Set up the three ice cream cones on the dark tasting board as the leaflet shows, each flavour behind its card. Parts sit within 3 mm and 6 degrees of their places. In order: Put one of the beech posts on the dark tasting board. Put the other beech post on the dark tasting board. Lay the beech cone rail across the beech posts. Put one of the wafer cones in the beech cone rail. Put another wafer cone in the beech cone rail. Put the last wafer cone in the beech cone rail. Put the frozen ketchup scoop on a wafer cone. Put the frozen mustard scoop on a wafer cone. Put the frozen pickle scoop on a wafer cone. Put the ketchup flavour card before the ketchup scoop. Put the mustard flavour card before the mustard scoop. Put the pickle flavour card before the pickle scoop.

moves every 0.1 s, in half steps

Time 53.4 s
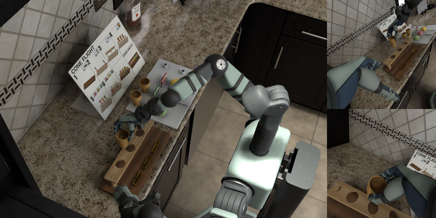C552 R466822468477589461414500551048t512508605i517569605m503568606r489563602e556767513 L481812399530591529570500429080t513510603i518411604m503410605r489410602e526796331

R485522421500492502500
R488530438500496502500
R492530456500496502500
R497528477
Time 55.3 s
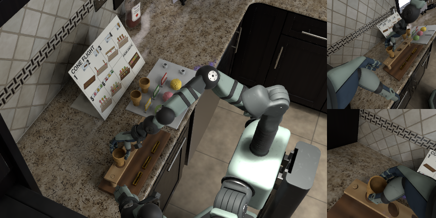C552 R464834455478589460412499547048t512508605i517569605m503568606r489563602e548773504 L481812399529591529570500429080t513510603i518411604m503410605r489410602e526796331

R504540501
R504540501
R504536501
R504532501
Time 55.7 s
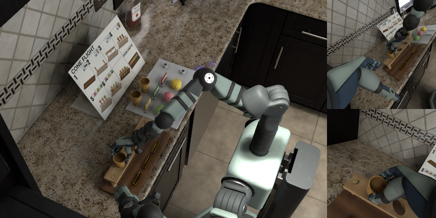C552 R464842455478589460412499547048t512508605i517569605m503568606r489563602e546777504 L481812400530591529570500429080t513510603i518411604m503410605r489410602e526796331

R504526501
R504518501
R504510501
R504506501t501503500
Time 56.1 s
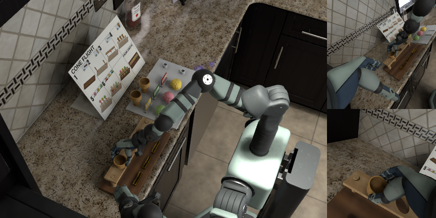C552 R464846455478589460412499547048t512508605i517569605m503568606r489563602e545779504 L481812400530591529570500429080t513510603i518411604m503410605r489410602e526796331

Rt500501500i500499500m500499500
Rt500499500i500501500m500501500
Rr500501500
Rt500499500i500501500m500501500r500502500
Rt500499500i500502500m500502500
Rt500497500i500504500m500504500r500504500
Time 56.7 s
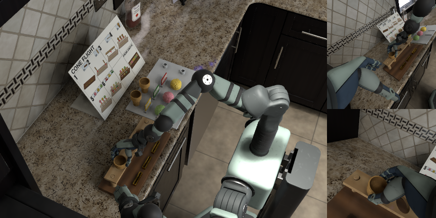C552 R464846455478589460412499547051t513507605i517571605m503570606r489564602e545780504 L481812400530591529570500429080t513510603i518411604m503410605r489410602e526796331

Rt500495500i500506500m500507500r500507500
Rt500496500m500505500r500510500
Rr500509500
R502496502t500498500i500502500m500502500r500507500
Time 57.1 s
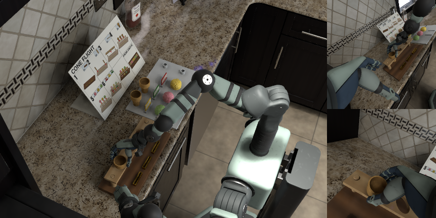C552 R464846455478589460412499547061t513503605i517576605m503576606r489575602e545780504 L481812400530591529570500429080t513510603i518411604m503410605r489410602e526796331

R503484505t500498500i500502500m500502500r500504500
R507470509t500498500i500503500m500503500r500503500
R511462522500502500500t500498500r500502500
R514460542500504500500
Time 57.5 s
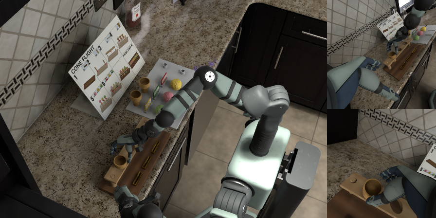C552 R465840458478589461412499548067t513500605i517579605m503579606r489579602e547777506 L481812399530591529570500429080t513510603i518411604m503410605r489410602e526796331

R521470569500506500500
R526482592500508500500t500499500i500501500m500501500r500501500e531494565
R528492607500514498500
R529498609500520498500r500501500
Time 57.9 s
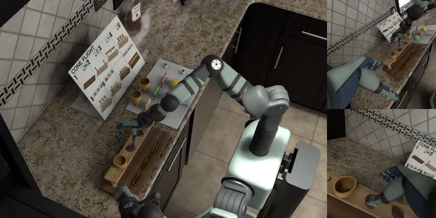C552 R469837478475589462417500555069t512499605i518580605m503580606r489580602e554774518 L481812400530591529570500429080t513510603i518411604m503410605r489410602e526796331

R530498607500520500500
R530500605500518500500t500499500i500501500m500501500r500501500
R530500607502518500500
R530500607502518500500r500501500
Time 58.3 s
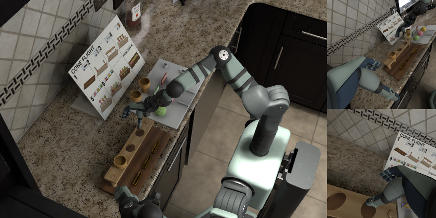C552 R474837500470589467425499566070t512498605i518581605m503580606r489581602e563773530 L481812399530591529570500429080t513510603i518411604m503410605r489410602e526796331

R527500609500516500500e542512550
R528500607500516500500i500501500m500501500r500501500e542516550
R529502609500518498500
R530500607500518500500t500499500r500501500
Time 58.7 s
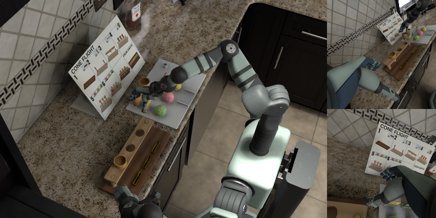C552 R479837523467590470434500575071t512498605i518582605m503581606r489581602e572775541 L481812400530591529570500429080t513510603i518411604m503410605r489410602e526796331

R530500607500516500500
R530500605502516500500m500501500r500501500
R530502607502520500500
R528504607500522500500t500499500i500501500
